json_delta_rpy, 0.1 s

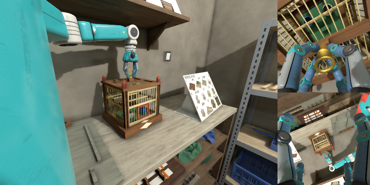R 368 -203 435, -15 62 -77, -39 68 62, 126, tips 0 -73 123, 72 0 123, 0 72 123, -72 0 123. L 446 610 275, 0 2 -100, -93 -37 -1, 20, tips 0 19 124, 19 0 124, 0 -14 123, -15 0 122. Base. Head 55 16. Camera 130 76 355, 55 79 -28, 82 -57 0

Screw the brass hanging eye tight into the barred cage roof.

{"left": {"grip": 0.04, "thumb": {"thumb_x": 0.0, "thumb_y": 6.6, "thumb_z": 4.0}, "index": {"index_x": 9.3, "index_y": 0.0, "index_z": 5.0}, "middle": {"middle_x": -0.5, "middle_y": -6.3, "middle_z": 4.2}, "ring": {"ring_x": -5.8, "ring_y": 0.0, "ring_z": 3.1}}}
